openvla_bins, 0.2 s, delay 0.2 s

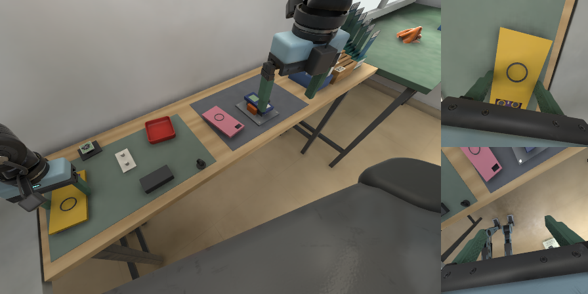R 142 -103 356, 0 59 80, 93 -29 21, 110. L -400 131 440, -8 63 77, -88 32 -35, 76. Base. Camera 452, 0 -59 -80

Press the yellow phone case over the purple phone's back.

128 128 128 128 128 128 255 128 132 133 131 132 125 152 128 128 128
